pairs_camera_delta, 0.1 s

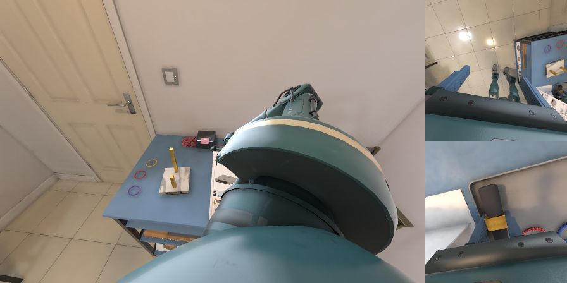R 85 157 767, 1 77 64, 11 -63 77, 38. L -539 122 78, 0 77 64, 51 -55 66, 110. Base. Head -59 40. Camera 644, 0 -77 -64

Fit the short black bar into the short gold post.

R: position x=-12 y=-20 z=-19 rotation rx=-1.0 ry=-1.4 rz=+0.1 grip=-10 | L: position x=+0 y=+0 z=+0 | base forward=+0 left=+0 turn_left=+0.0 | head pan=+0.1 tilt=+0.0
